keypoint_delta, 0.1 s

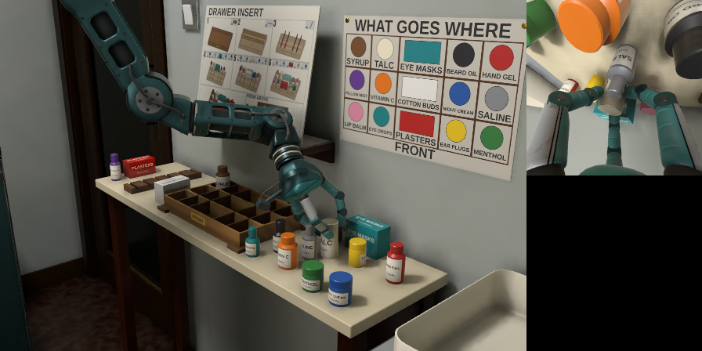R 131 452 1050, 52 85 -9, 17 0 99, 35, tips 0 -26 151, 22 13 152, -22 13 152. Base. Camera 1335, 0 31 95, 100 1 0

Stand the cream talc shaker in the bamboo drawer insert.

R500500500503500517497500483t500509497i488493495m512493495 B500500500
